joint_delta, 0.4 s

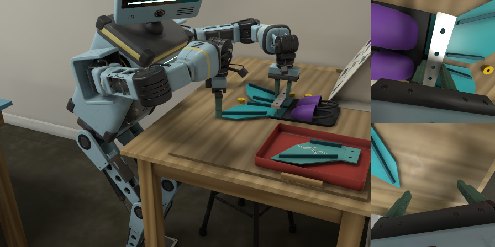R joints 132 31 -86 112 103 -96 -124, 440 -100 120, 0 0 -100, 43 -90 0, 110. L joints 127 36 -91 84 -85 93 140, 584 208 71, 0 0 -100, -100 -1 0, 32. Torso joints 359. Base. Camera 963 -1298 703, -43 79 -44, 88 47 -3

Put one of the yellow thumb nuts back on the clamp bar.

R500500500501500500500499 L490492497487491489495468 B500500500
